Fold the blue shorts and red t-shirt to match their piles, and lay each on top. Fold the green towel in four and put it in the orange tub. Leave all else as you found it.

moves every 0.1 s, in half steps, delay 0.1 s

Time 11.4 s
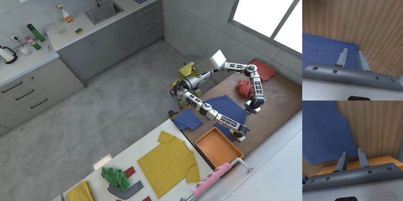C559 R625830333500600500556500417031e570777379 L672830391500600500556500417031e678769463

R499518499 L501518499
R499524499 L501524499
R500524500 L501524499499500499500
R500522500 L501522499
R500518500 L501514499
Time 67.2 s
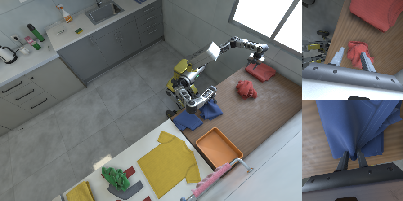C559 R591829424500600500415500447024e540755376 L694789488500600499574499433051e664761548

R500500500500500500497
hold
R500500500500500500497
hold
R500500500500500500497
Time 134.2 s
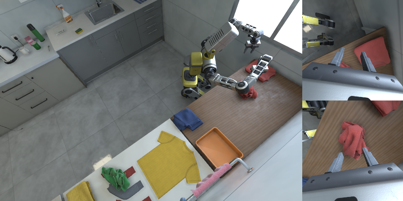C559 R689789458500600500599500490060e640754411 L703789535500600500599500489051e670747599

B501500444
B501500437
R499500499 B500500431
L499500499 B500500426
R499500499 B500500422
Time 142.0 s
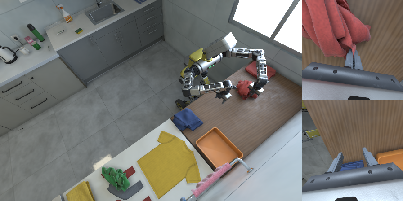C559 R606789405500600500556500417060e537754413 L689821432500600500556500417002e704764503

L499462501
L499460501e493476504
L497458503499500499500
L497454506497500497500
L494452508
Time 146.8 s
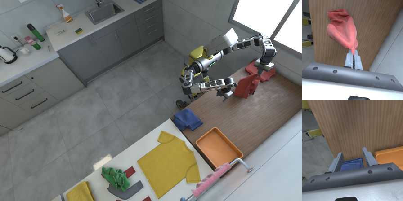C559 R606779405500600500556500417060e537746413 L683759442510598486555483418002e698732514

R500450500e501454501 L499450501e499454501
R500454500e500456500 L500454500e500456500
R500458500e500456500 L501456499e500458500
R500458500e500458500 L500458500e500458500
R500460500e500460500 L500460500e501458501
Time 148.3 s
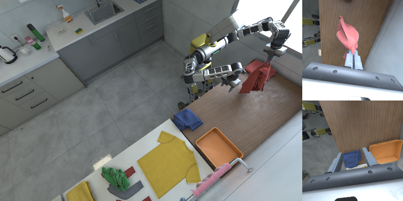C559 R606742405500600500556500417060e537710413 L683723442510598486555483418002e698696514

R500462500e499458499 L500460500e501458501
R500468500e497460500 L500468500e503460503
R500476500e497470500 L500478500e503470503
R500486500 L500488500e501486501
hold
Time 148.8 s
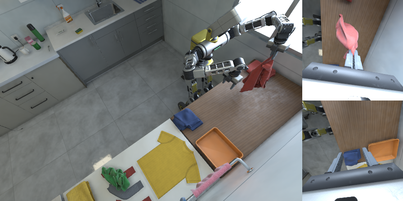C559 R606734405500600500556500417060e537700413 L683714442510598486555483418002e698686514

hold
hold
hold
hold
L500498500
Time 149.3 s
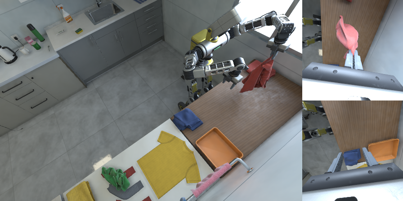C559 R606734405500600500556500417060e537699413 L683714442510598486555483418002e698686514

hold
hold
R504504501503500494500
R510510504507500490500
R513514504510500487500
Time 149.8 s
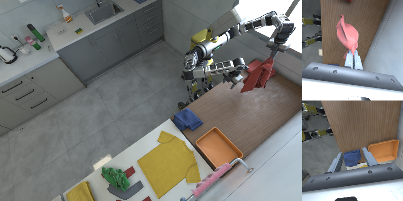C559 R606735405503600502556500417060e536700413 L683714442510598486555483418002e698685514

R517518506511500483500
R520520506513500482500
R520520506514500480500
R523520506514500477500
R523522506516500476500
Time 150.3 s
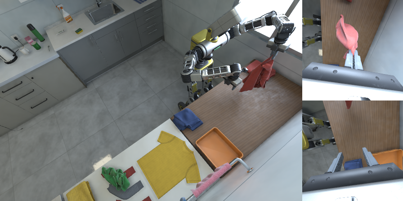C559 R611740407519597513556501417060e533705412 L683714442510598486555483418002e698685514

R524522507516500476500
R525522508517500475500
R527524507518500473500
R527526507518500473500
R527524507517500472500
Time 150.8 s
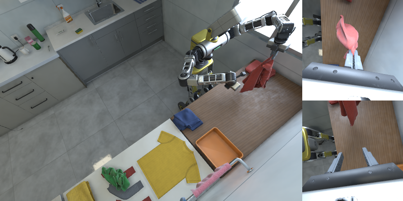C559 R618746409541587528556501417060e528714411 L683714442510598486555483418002e698685514

R527524507518500470500
R527524507520500472500
R527524507520500472500e486528503
R525522506518500470500
R525522506517500472500
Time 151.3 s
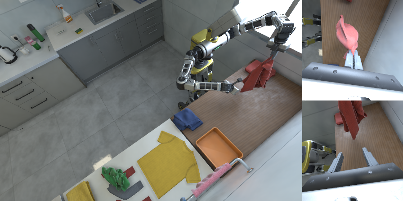C559 R626753411562567542556500417060e524723411 L683714442510598486555483418002e698685514

R524522507518500473500
R523520506518500473500
R521520504517502475500
R521518504517502475500
R521518504516500476500
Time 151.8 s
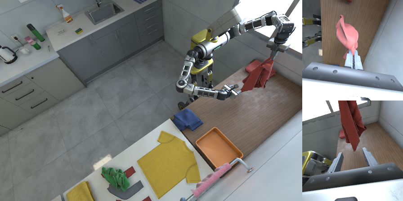C559 R631758412574544550556500417060e523733412 L683714442510598486555483418002e698685514

R518518504514500477500
R517514503514500480500
R516514504513500482500
R513512504511500483500
R511510503510500484500
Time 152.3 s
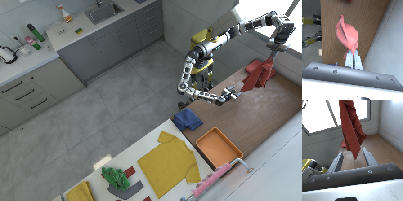C559 R636762413581522554556500417060e526743412 L683714442510598486555483418002e698685514

R510510501508500489500
R508508503507500490500
R504504501504500493500
hold
R500500500
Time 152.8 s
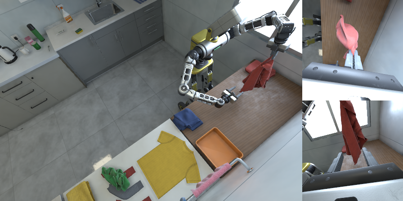C559 R639764414583508555556500417060e528749413 L683714442510598486555483418002e698685514

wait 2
R504502501 L500500500500506500500
R507506501500500500497 L500500500500510500500
R510508501 L500500500500512500500
R511510503501500499497 L500498500500516500500
R513510504 L500498500500518500500
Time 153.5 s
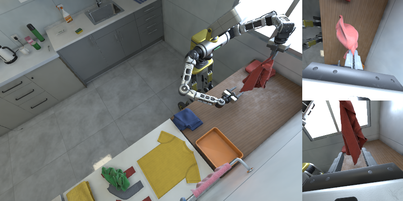C559 R640765414583508556556500417057e529750413 L683714442509598485550483415002e698686514

R513510504501500499500 L500500500500520500500
R516512504501500499500 L500500500500522500500
R516512504501500499495 L500500500500522500500
R516512504500500497500 L501500499500522500500
R517514503500500497497 L500500500500524500500
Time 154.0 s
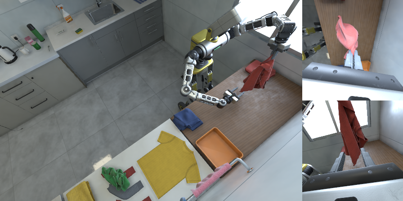C559 R644768415583506556556500417049e533753413 L683714442506599484533483407002e700688514

R518514504501500499500 L500500500500524500500
R518514504501500499500 L500500500500524500500e503500506
R517514506501500499500 L500498500500526500500
R517514506501500499495 L500498500500526500500
R518514504501500499500 L500500500500524500500
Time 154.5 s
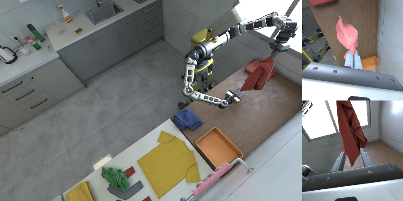C559 R649772416583504556556500417046e538756413 L683714442502599483511483402002e701689514

R518514504501500499500 L500500500500524500500
R516512504501500499500 L500500500500522500500
R514512503501500499495 L499500501500522500500
R514512503e514504500 L500500500500520500500
R513510504500500497500e514504500 L500500500500518500500
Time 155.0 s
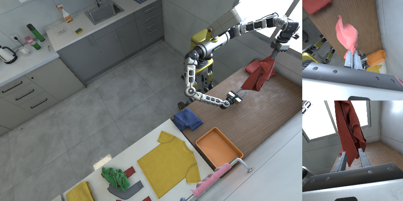C559 R653776417583502556556500417036e542759413 L683714442498598483489483402002e702690514

R511508503 L500500500500516500500
R511508503501502499500 L500498500500514500500
R508508503 L500498500500512500500
R507506501501500499497 L499500501500510500500
R504504501500500500497 L499500501500506500500
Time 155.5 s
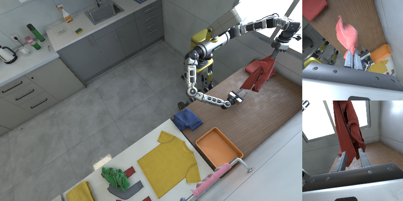C559 R656778418583501556556500417036e545761414 L683714442496598483475483405002e702691513

L500500500
R500500500
hold
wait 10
R507498504
R516498507
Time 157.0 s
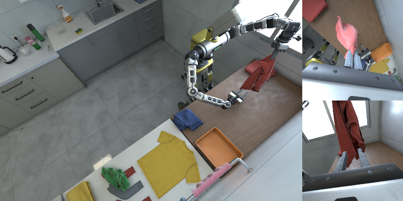C559 R657779418583501556556500417033e546761414 L683714442495598483473483405002e702692513

R523498511
R525498511
R527496513501500499500
R528496514501500499497
R530496516
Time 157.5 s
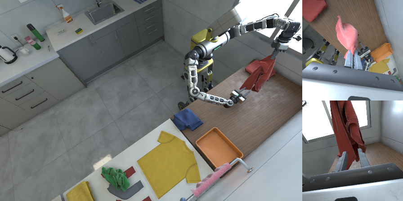C559 R663778421583500556556500417033e551762414 L683714442495598483473483405002e702692513

R533496516
R531496517
R531496517
R528498517
R527500516
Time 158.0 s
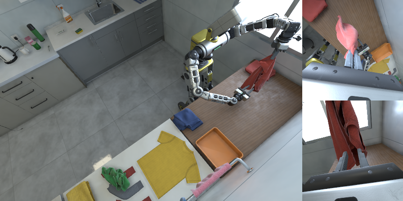C559 R671777425583500556556500417030e558763415 L683714442495598483473483405002e702692513

R524500516
R524498516
R525500517
R524500518
R524500518e521496501
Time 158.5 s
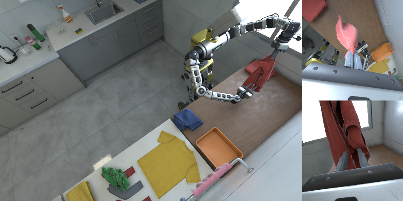C559 R677777429583500556556500417030e564764416 L683714442495598483473483405002e702692513

R524500516
R523500514
R518500516
R514500511
R511500508
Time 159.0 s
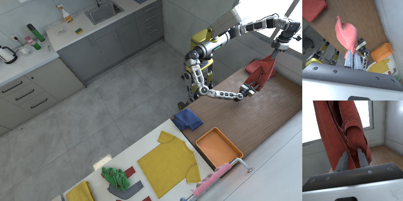C559 R684777434583500556556500417030e569764417 L683714442495598483473483405002e702692513

R507500504
hold
hold
hold
hold
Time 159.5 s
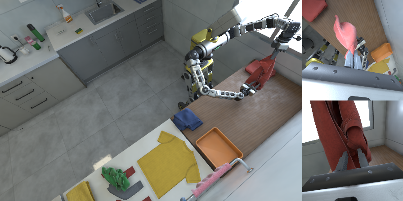C559 R686777435583500556556500417030e570764418 L683714442495598483473483405002e702692513

hold
hold
hold
hold
hold
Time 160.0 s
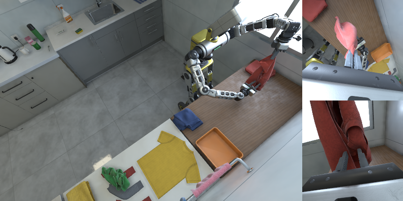C559 R686777435583500556556500417030e570764418 L683714442495598483473483405002e702692513

hold
hold
hold
hold
hold
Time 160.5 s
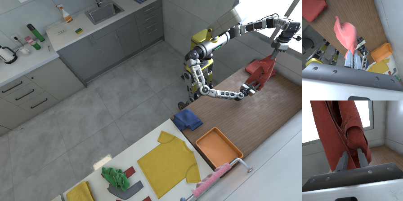C559 R686777435583500556556500417030e570764418 L683714442495598483473483405002e702692513

hold
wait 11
R497502497503500497500
R494504494503500494497
R492506492504500493500
R490506490506500492500
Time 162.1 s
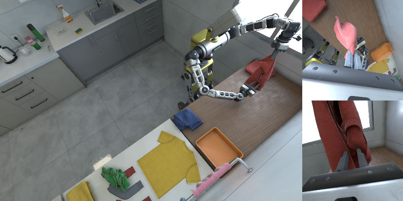C559 R685777435583497556556500417027e570765418 L683714442495598483473483405002e702692513

R489508489506500492500
R487508490507498490497
R486510489507498490496
R486508489507500490500
R489508489506500489500
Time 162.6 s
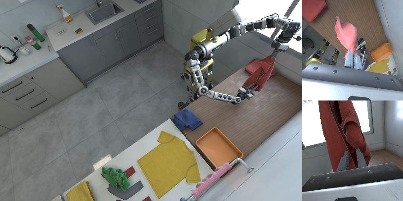C559 R682780431582486556556500417023e570770421 L683714442495598483473483405002e702692513

R489508489506500489500
R489508489507500490500
R489506492507500493500
R492504494504500493500
R494502494503500494500
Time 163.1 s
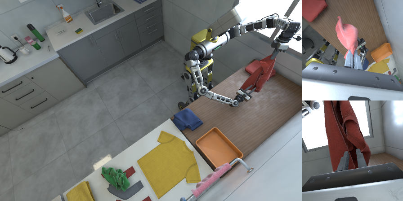C559 R678781429580476555556500417023e570774425 L683714442495598483473483405002e702692513

hold
R499502499
hold
hold
hold
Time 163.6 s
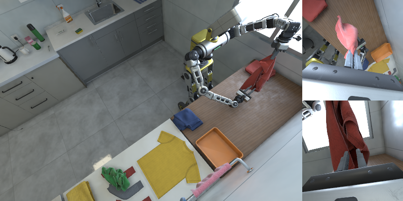C559 R678782428580474554556500417023e571775425 L683714442495598483473483405002e702692513

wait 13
R504500501
R507498501
R510498501
R511498503
R511498503
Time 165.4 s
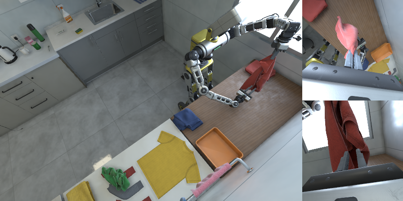C559 R679782428580474554556500417023e572774426 L683714442495598483473483405002e702692513

R513498501499502501500
R511498503
R511496506
R510496507
R508498508
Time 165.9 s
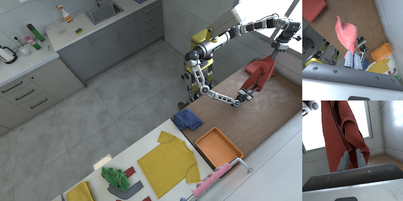C559 R682781429580475554556500417023e575774426 L683714442495598483473483405002e702692513

R507498510
R507496510
R506496511
R506496511
R504498510
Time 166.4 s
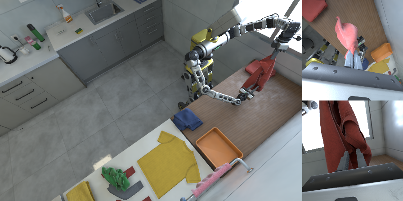C559 R684780432580475554556500417023e575774427 L683714442495598483473483405002e702692513

R504498507
hold
hold
hold
hold
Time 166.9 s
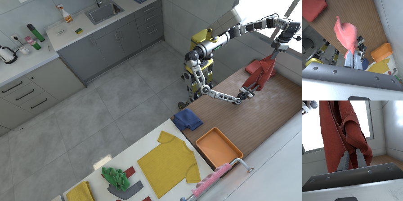C559 R685780433580475554556500417023e576774427 L683714442495598483473483405002e702692513

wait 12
R500500500501500499500 L500500500500506500500
R500500500503500497500 L500500500500510500500
R501500501504500496500 L500500500500514500500
R500498500504500493500 L500498500500516500500
R500498500504500493500 L500498500500516500500
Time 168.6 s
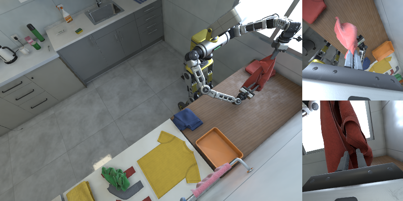C559 R685780433580472553556500417023e576775428 L683714442494598484467483407002e702692513

R500500500506500494500 L500500500500518500500e499498501
R499500501506500494500 L500500500500520500500
R499498501503500494500 L500500500499520499500
R500498500503500494500 L499500499500520500500
R500498500503500494500 L500500500500522500500
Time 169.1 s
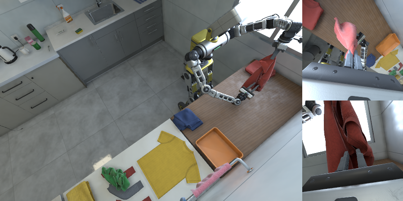C559 R685779434578466552556500417023e578777430 L683714442492598485453482413002e702693513

R500500500503500497500 L500500500500522500500
R501500501501500499500 L500500500500522500500
L500500500500522500500
L500500500500522500500
R499500501 L500500500500522500500e496492501
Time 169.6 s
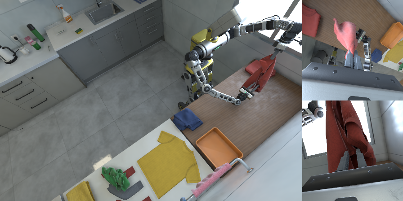C559 R685779434577462552556500417023e580777432 L683714442489598487437482425002e702694511

R500500503 L500500500500522500500e494484506
R499498504 L499498501499520499500
R500498506 L500498500500518500500
R499500504 L500500500500518500500
R499500504 L500500500500518500500
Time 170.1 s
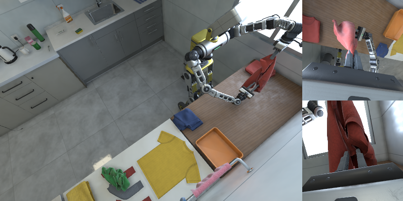C559 R685779434577462552556500417023e579777432 L683714442486598489422482440002e702693511

R499498504 L500500500500516500500
L500498500500512500500
R499498501 L500500500500510500500
L500500500500508500500
R500500503
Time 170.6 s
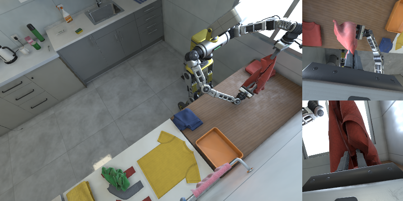C559 R685778435577462551556500417023e578778432 L683714442485598491415482451002e701693510

L500500500500502500500
hold
hold
hold
hold
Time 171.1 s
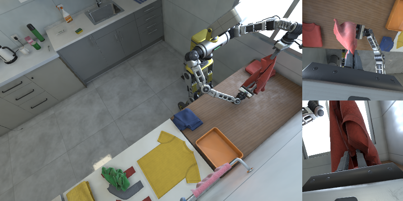C559 R685778436577462551556500417023e578778432 L683714442485598491414482453002e701694509

hold
hold
R492504494
R484508490
R480512486
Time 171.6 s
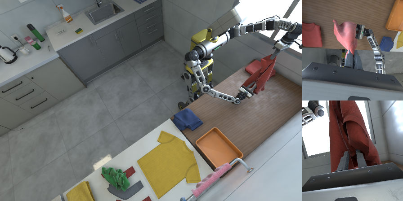C559 R684779435577462552556500417023e578778432 L683714442485598491414482453002e701694509

R477514483
R475516483
R473514482
R473514482
R473514482
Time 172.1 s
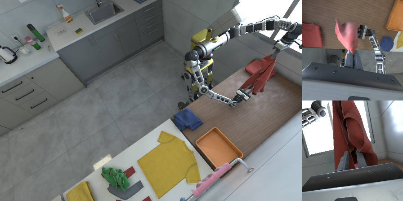C559 R678782431577462551556500417023e574779431 L683714442485598491414482453002e701694509

R475512483
R475508483500500500503e486494489 L500498500
R477506486499498501503e484492487 L500496500500498500500
R479506487497500503500 L499494501500496500500
R480506489496500507500 L499490501500492500500e494486506
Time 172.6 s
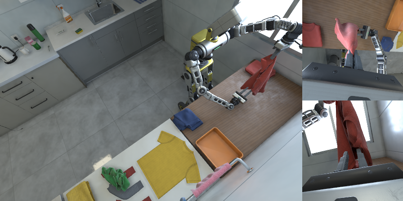C559 R671785426577463552556500417026e569778428 L683714442485598491414482452002e701693510

R477506489493500510506 L499486501499488499500e493480507
R476506490492500511500 L499480501499486499500e492482506
R476508490490500516504 L497478503500484500500
R479508490489500517500 L497476503500480500500
R477508492489500517505 L500474503500476500500
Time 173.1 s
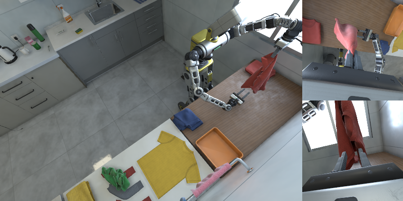C559 R665787423580474554556500417036e560776424 L683710442486598489420482443002e699690511

R477508494489500517500 L500470503500476500500
R479508493487500518504 L497470503500474500500
R480508492487498518500 L497468503500474500500
R482508493489498517503 L497468503500474500500e482472507
R483506494490500516500 L500470503500474500500e482472507
